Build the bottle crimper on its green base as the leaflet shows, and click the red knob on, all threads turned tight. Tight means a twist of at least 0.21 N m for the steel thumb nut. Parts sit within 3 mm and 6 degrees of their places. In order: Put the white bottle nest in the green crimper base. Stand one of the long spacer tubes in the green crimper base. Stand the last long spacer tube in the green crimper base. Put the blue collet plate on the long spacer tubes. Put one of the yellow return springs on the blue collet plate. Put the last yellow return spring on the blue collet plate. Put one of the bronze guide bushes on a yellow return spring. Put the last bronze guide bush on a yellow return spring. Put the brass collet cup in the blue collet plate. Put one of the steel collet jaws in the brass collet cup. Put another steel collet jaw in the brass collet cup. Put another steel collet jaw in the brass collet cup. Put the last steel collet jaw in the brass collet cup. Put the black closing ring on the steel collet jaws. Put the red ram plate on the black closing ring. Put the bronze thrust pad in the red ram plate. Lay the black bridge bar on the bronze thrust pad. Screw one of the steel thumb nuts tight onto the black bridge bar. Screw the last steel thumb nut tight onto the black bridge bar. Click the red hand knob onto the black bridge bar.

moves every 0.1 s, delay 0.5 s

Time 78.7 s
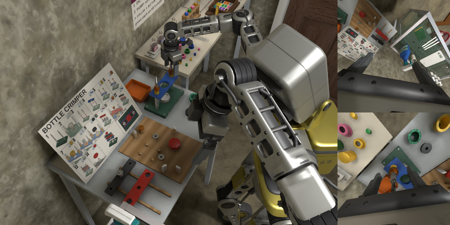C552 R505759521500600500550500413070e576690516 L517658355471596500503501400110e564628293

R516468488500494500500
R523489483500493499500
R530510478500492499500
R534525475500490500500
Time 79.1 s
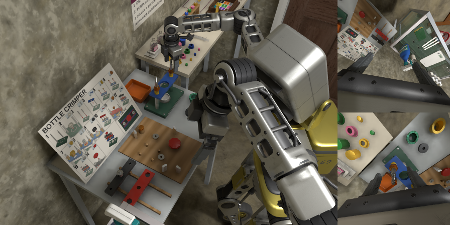C552 R506752521500600500551500414070e578689516 L517658355471596500503501400110e564628293

R537534473500489500500e535501496
R537539472499488500500e532500494
R536542473499488500500e527497493
R536542474500488500500e522496493
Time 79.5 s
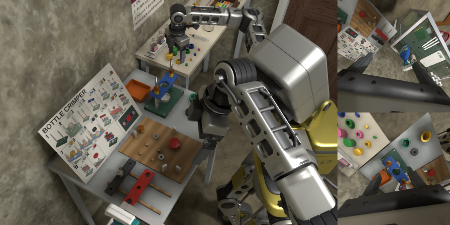C552 R513735515500600500560500420070e585688516 L517658355471596500503501400110e564628293

R535542474500489500500e517497494
R533540475499491500500e513494496
R530536478499492500500e506496497
R524530482500494500500
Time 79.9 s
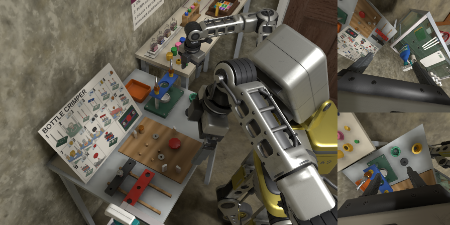C552 R529749504500600500573500431070e600688514 L517658355471596500503501400110e564628293

R517522487500497500500
R510513492500498500500
hold
hold
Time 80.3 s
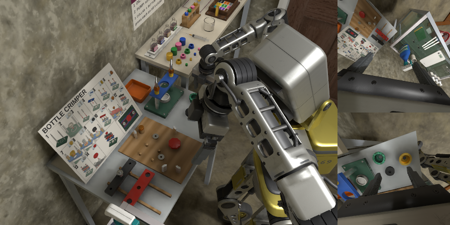C552 R542766493500600500582500443070e608686512 L517658355471596500503501400110e564627293

hold
R500500500
R500502500
R500510500
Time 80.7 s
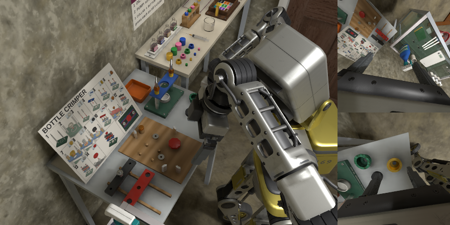C552 R552778486500600500587500450070e608685512 L517658355471596500503501400110e564628293

R500518501
R500523501
R501524500
R501521500
R500515500
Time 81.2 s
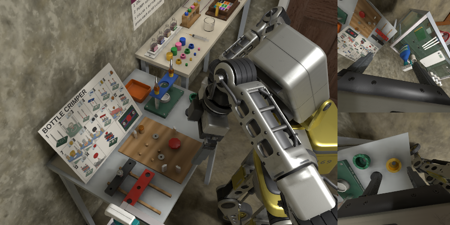C552 R552779486500600500587500450070e607685512 L517658355471596500503501400110e564628293

R500507500
R500502500
hold
hold
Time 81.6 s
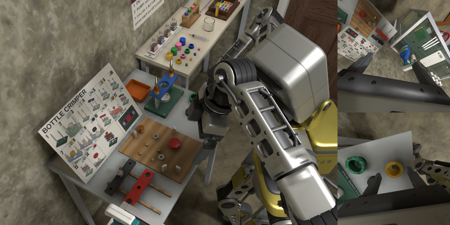C552 R552788486500600500587500450070e600686514 L517658355471596500503501400110e564628293

R500500500500500499472
hold
hold
hold
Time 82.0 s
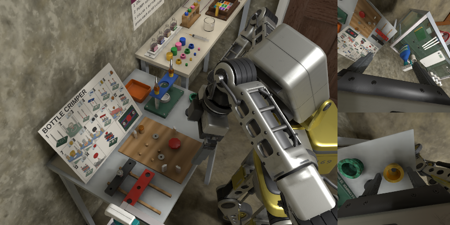C552 R553792486500600500587500450070e596687515 L517658355471596500503501400110e564628293

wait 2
R498485500
R494470502
R483460506
R471456511
R462458515
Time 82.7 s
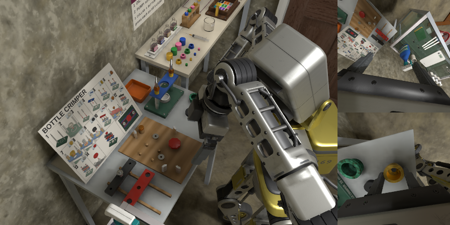C552 R553792486501600500587500450052e596688515 L517658355471596500503501400110e564628293

R457464517
R452470518
R449474519
R448480520
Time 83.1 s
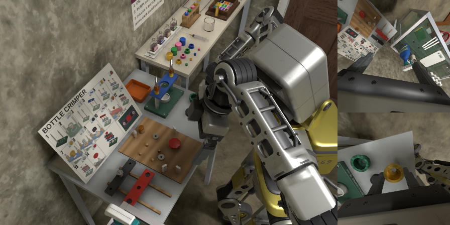C552 R549781487500600500587500450052e602685514 L518658355471596500503501400110e564628293

R447485520
R451492518
R458498516
R468502513
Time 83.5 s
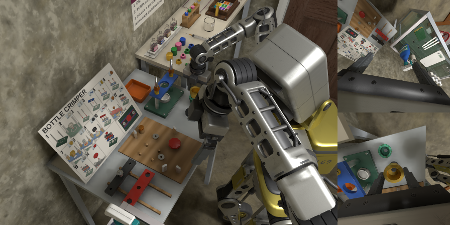C552 R530765495501600500587499450052e595687515 L517658355471596500503501400110e564628293

R478503509
R489503505500500501500
hold
R501500500
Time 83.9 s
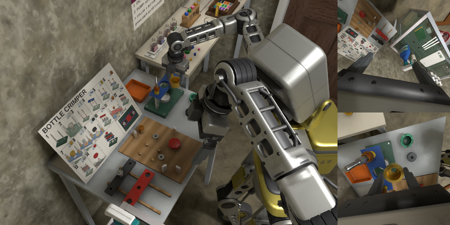C552 R508758503501600500587499450052e577689516 L517658355471596500503501400110e564628293

hold
hold
R501502500
R501505500
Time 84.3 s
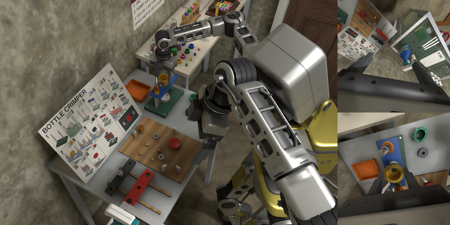C552 R497759507501600499587499450052e568691515 L517658355471596500503501400110e564628293

R501509500
R500510500
R500511500
R500511499
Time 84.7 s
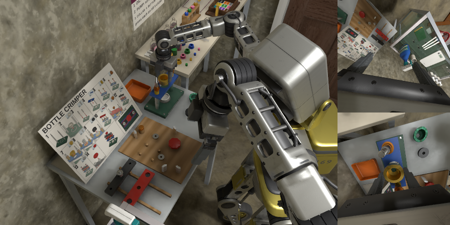C552 R497759507500600500587500450052e568691515 L517658355471596500503501400110e564628293

R501511500
R502514501
hold
hold
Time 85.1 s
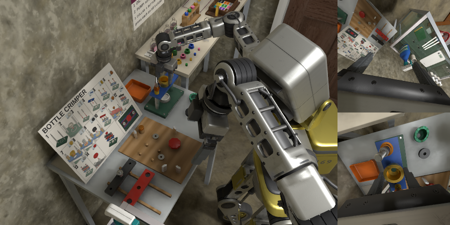C552 R498762507500600500587500450052e568691515 L517658355471596500503501400110e564628293

R503510503
hold
R503509503
R503502503
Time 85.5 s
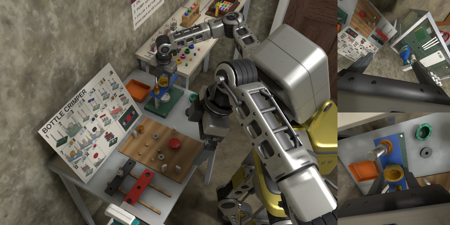C552 R497764506499600500587501450052e567692515 L518658354471596500503501400110e564628293

R503493503
R502484503
R502480503
R500487500
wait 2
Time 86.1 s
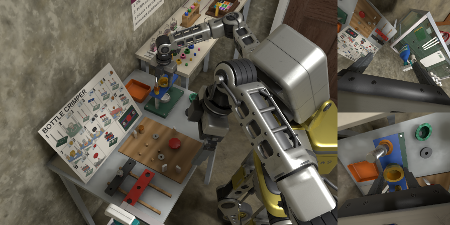C552 R497765506499600499587500450052e567692515 L517658355471596500503501400110e564628293

hold
R500500499496500502500
R500500499493500505500
R500501500491501506500
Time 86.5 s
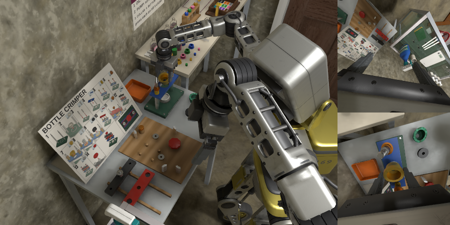C552 R498759507500600500587500450052e568691515 L517658355471596500503501400110e564628293

R500501500490500506500
R500500500491500505500
R500500500492500505500
R500500500495500503500
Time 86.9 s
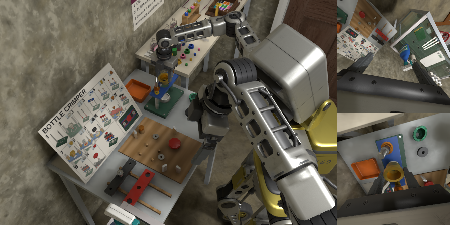C552 R497759507498600496587500450052e569691515 L517658355471596500503501400110e564628293

R500499500498500501500
hold
hold
R500503500
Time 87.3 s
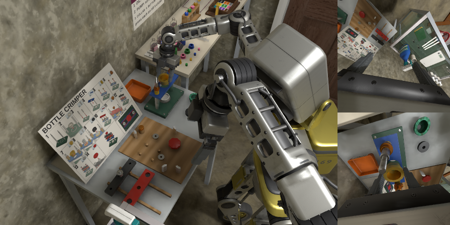C552 R498759507491598484586500450052e573690516 L517658355471596500503501400110e564628293

R500506500
R501509499
R501511500
R500511500
R500509500
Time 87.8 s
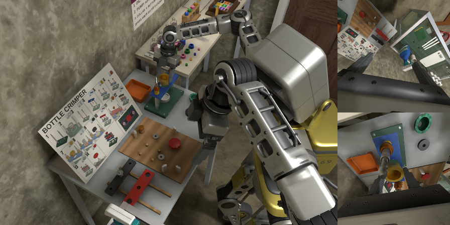C552 R497759507488597479587500450052e575690516 L517658355471596500503501400110e564628293

R500508500
R500508500
hold
hold
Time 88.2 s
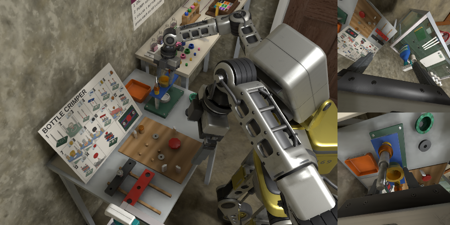C552 R498763507488597479587500450052e574690516 L517658355471596500503501400110e564628293

R501502501
R501505501
R501506501
R501504501
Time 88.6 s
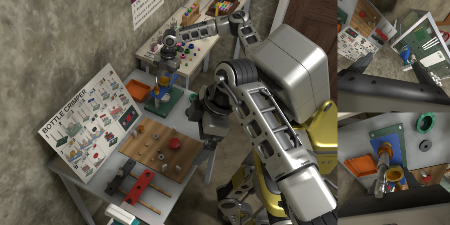C552 R497764506488597479586500450052e573691516 L517658354471596500503501400110e564628293

hold
hold
R501496501
R501488501
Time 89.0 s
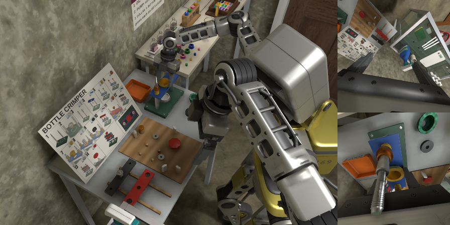C552 R497766506487597479587500450052e573691516 L517658354471596500503501400110e564628293

R501481501
R501480501
R500487501
hold
R500499500
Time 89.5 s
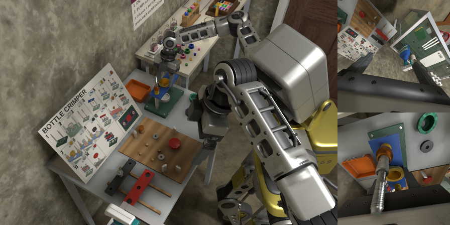C552 R497766506488597478587500450052e573691516 L517658355471596500503501400110e564628293

hold
R500499500499500501500
R500500500495500503500
R500500500492500504500
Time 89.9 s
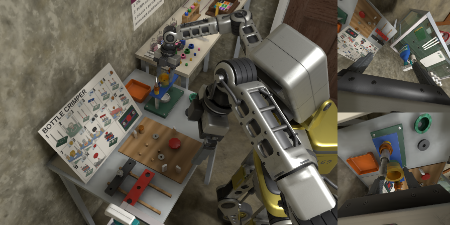C552 R498759507488597479587500450052e575690516 L517658355471596500503501400110e564628293

R499500500494500503500
hold
hold
hold
R501502499
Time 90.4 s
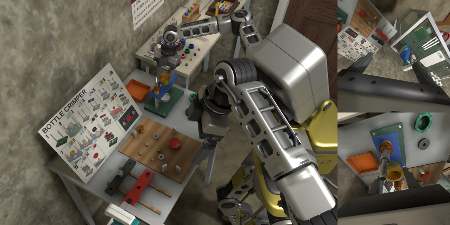C552 R498759507486596476587500450052e576690516 L517658355471596500503501400110e564628293

R501505499
R501508500
R500510500
R500511500
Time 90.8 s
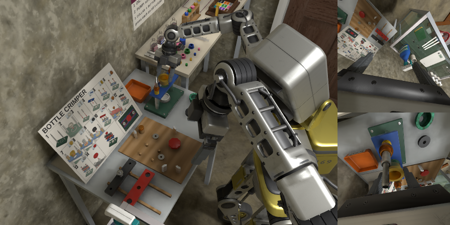C552 R497759507483594471587500450052e576690516 L517658355471596500503501400110e564628293

R500510500
R500510500
R500508500
R500504500
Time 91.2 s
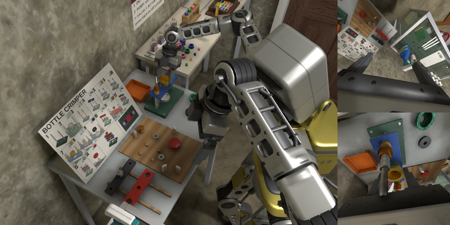C552 R498762506483594471587500450052e576690516 L517658355471596500503501400110e564628293

R501504500
hold
hold
R501503500
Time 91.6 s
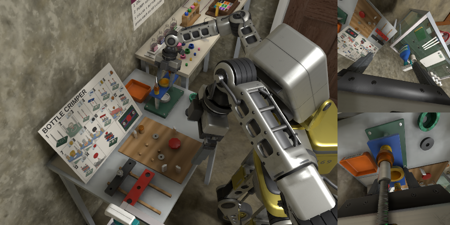C552 R497766506483594471587500450052e575691516 L517658355471596500503501400110e564628293

R501502500
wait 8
R500501499
R500502500
R500502501
R501501501
hold
R502502501
hold
